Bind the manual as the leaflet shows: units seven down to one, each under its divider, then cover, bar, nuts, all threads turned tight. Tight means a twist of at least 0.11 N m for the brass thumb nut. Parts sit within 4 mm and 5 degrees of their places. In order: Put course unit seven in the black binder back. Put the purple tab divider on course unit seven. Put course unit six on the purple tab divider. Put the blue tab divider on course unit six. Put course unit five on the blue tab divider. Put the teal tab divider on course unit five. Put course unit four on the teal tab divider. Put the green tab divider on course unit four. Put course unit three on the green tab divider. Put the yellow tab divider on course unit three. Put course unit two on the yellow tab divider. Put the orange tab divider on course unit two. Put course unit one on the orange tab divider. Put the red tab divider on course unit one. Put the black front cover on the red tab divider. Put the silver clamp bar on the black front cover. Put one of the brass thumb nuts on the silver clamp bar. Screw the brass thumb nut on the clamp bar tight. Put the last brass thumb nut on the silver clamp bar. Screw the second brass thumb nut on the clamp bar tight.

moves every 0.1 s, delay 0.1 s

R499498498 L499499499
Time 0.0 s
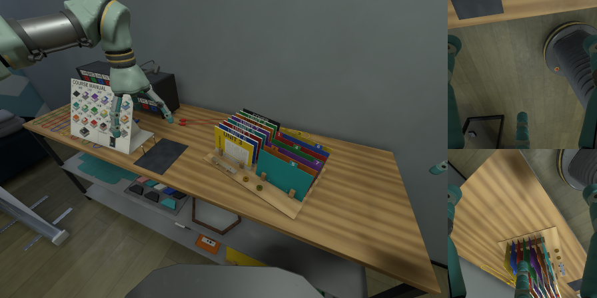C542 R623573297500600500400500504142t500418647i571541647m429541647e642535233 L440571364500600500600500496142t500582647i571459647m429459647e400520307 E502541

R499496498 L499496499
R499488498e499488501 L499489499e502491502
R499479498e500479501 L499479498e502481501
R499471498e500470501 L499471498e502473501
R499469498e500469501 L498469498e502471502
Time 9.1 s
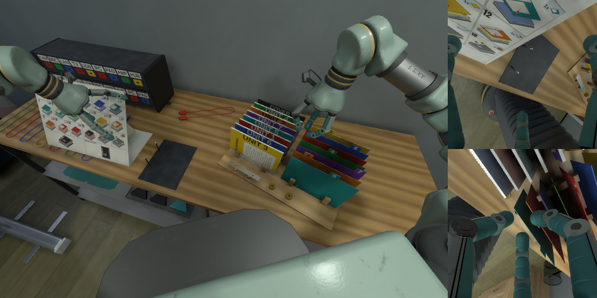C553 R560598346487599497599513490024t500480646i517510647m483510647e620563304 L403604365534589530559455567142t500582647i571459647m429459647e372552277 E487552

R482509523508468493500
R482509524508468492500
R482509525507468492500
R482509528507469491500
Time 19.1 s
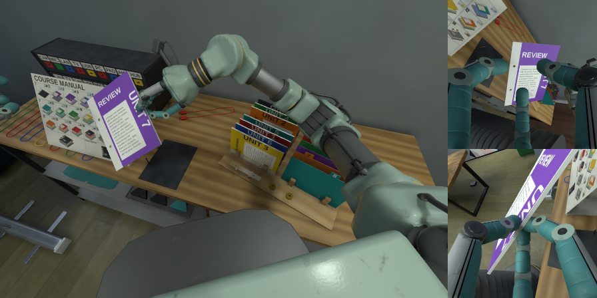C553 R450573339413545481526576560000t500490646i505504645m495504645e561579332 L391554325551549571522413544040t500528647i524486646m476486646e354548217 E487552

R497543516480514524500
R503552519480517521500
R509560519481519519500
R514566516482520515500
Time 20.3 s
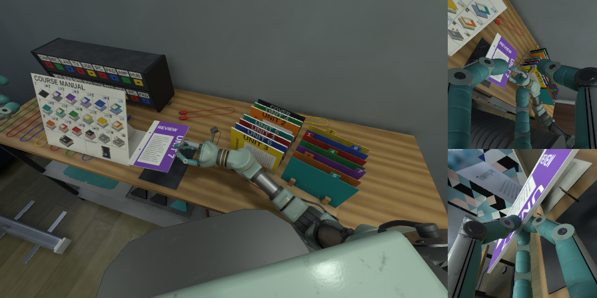C553 R459631352404500527501600503000t500490646i505504645m495504645e562632284 L391554326551549571522413544040t500528647i524486646m476486646e354548217 E487552

R504522499
hold
R501504499
hold
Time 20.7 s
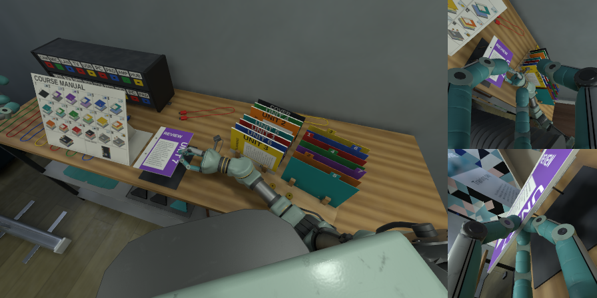C553 R460639352405500530500600500000t500490646i505504645m495504645e560635278 L391554326551549571522413544040t500528647i524486646m476486646e354548217 E487552

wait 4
R502498500 L502498499
hold
hold
R498502500500501500500
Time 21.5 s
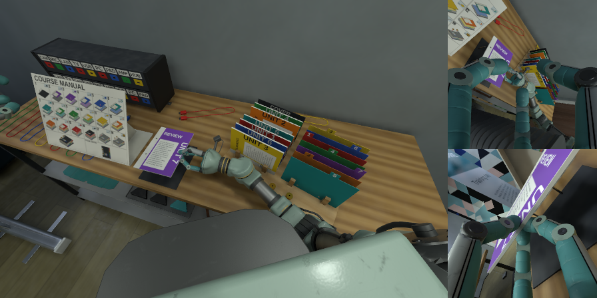C553 R461639352405500530500600500000t500490646i505504645m495504645e560635278 L391554326551549571522413544040t500528647i524486646m476486646e354548217 E487552

R495505501499501499500
R491508501499501498500
R491509502499501497500
R494509501
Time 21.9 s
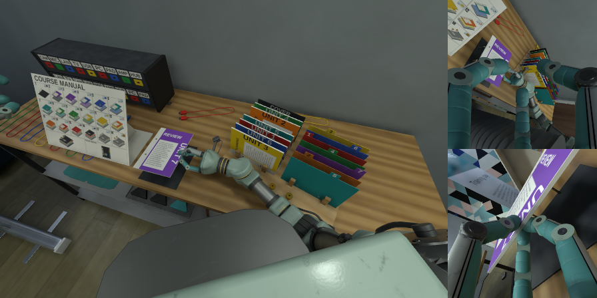C553 R459641353405501531501600500000t500490646i505504645m495504645e558635279 L391554326551549571522413544040t500528647i524486646m476486646e354548217 E487552

R498508500500501499500
R500506500
R501503500
R500501500
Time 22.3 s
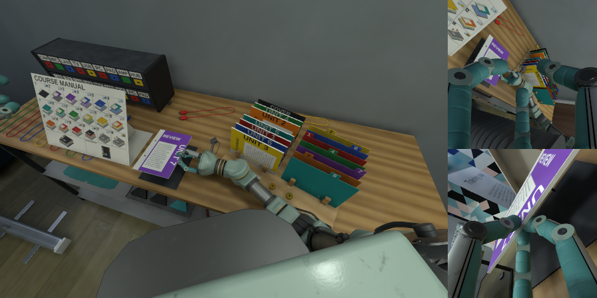C553 R458644353405503532503600499000t500490646i505504645m495504645e556635279 L391554326551549571522413544040t500528647i524486646m476486646e354548217 E487552

R500501500
R499500499
hold
R501499497
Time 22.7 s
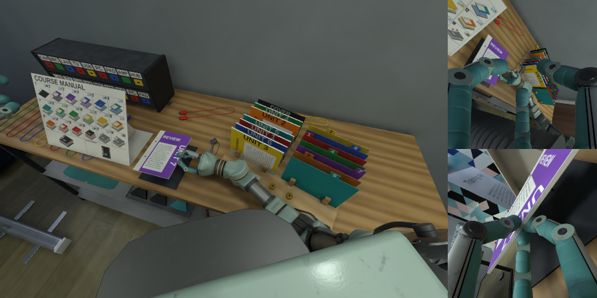C553 R457645354405503532503600499000t500490646i505505645m495505645e556635279 L391554326551549571522413544040t500528647i524486646m476486646e354548217 E487552

R502499497
R503500498
R503500500
R502503500
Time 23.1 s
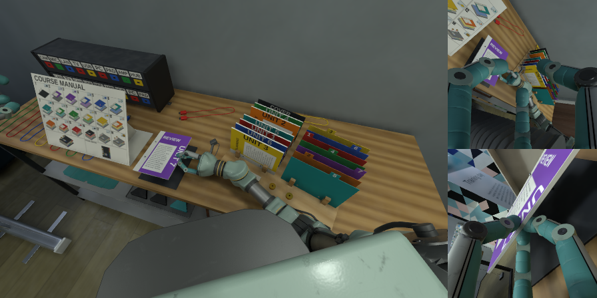C553 R457646353405503532503600499000t500490646i505505645m495505645e556635278 L391554326551549571522413544040t500528647i524486646m476486646e354548217 E487552

R501504500
R500504500
hold
hold
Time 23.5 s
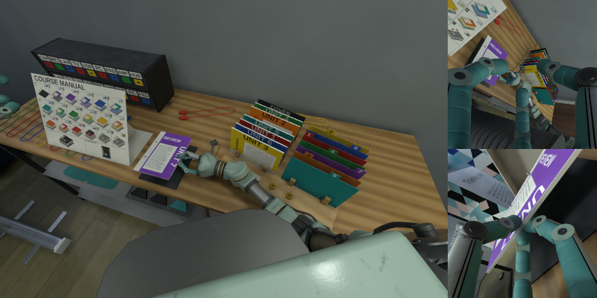C553 R457647353405503532503600499000t500490645i505505645m495504645e555635278 L391554326551549571522413544040t500528647i524486646m476486646e354548217 E487552

hold
hold
R501499499500500499500
R501500499
R501502499499500497500
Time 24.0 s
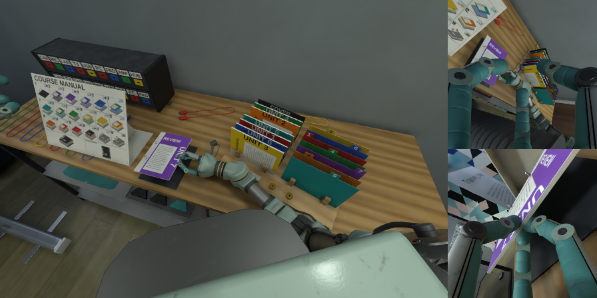C553 R457648353405504532503600499000t500490646i505505645m495505645e555635278 L391554326551549571522413544040t500528647i524486646m476486646e354548217 E487552

R501504499499500496500
R501506499499500494500
R501508500499500493500
R501508500498500493500
